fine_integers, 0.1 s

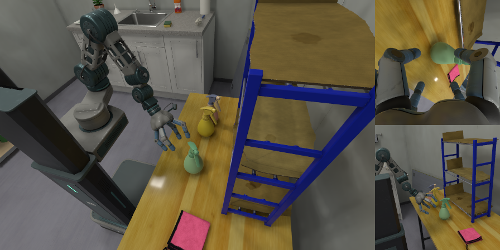R 80 -391 119, -33 -61 -72, -86 -12 49, 108, tips 0 -63 157, 64 0 158, 0 64 158, -64 0 158. Camera -381 -637 771, 64 25 -73, 29 -95 -7
7957,-39067,11864,19103,-14155,1398,10805,0,-6349,15737,6361,0,15752,0,6356,15752,-6356,0,15753

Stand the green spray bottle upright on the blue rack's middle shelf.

7805,-39550,11459,19092,-14167,1407,10835,0,-6318,15736,6392,0,15751,0,6387,15752,-6385,0,15753
